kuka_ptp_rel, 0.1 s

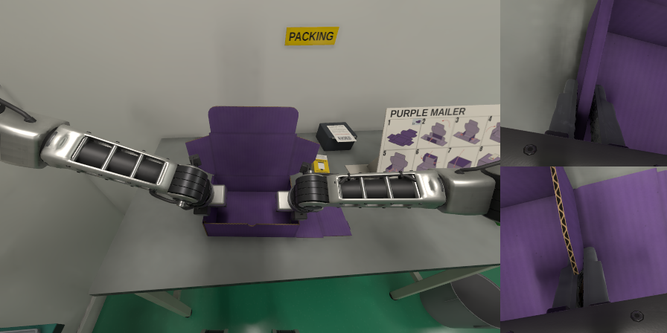R joints 69 39 -101 114 41 -72 87, 425 -122 18, 40 1 -92, 0 -100 -1, 3. L joints 94 32 -124 118 -130 62 -78, 421 113 49, 40 -2 -91, -1 -100 2, 14. Torso joints 426. Base. Head 0 45. Camera 120 0 501, 71 0 -71, 0 -100 0

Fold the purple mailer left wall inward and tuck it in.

R: GRIP(0.4)
L: PTP_REL {A1 0.14, A2 0.14, A3 0.04, A4 0.10, A5 0.16, A6 -0.08, A7 -0.20}
L: GRIP(9.0)
